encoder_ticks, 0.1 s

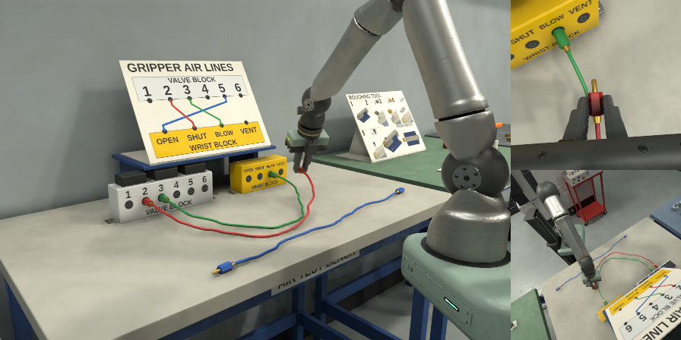R joints 50 18 -13 120 -15 20 34, 255 -460 970, 5 -42 -91, -99 -13 0, 17. Torso joints 509. Base. Camera 594 714 1262, -17 -96 -24, -99 17 0
2611,2248,1900,3416,1877,2277,2440,17,509,0,0,2048

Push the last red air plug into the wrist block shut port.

2685,2276,1989,3381,1922,2262,2309,0,509,0,0,2048
